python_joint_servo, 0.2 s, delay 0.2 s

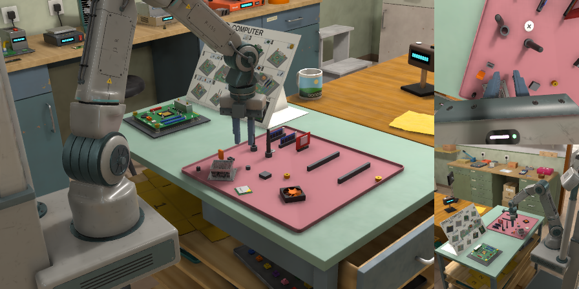R joints -31 18 -31 120 13 45 -45, 469 33 72, 0 0 -100, 61 -80 0, 25. Torso joints 413. Base. Camera -265 -983 626, 49 77 -41, 83 -56 -6
arm.servo_j([-0.543, 0.309, -0.537, 2.097, 0.226, 0.789, -0.784])
arm.gripper.move(0.025)
torso.move(0.413)
base.move(0.000, 0.000, 0.000)

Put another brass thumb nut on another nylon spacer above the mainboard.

arm.servo_j([-0.218, 0.402, -0.487, 2.000, 0.260, 0.799, -1.468])
